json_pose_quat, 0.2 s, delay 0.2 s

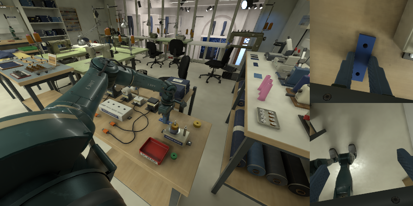R 378 -332 181, 0 0 -100, 0 -100 0, 110. L 524 358 15, -1 1 -100, -98 -18 1, 23. Base. Head 42 35. Camera 95 59 500, 61 55 -57, 67 -74 0
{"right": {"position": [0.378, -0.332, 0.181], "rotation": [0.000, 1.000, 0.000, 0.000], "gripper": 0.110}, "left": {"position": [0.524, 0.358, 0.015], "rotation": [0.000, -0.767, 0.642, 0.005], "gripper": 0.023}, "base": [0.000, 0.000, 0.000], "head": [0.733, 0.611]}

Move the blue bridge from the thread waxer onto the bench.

{"left": {"gripper": 0.038}}
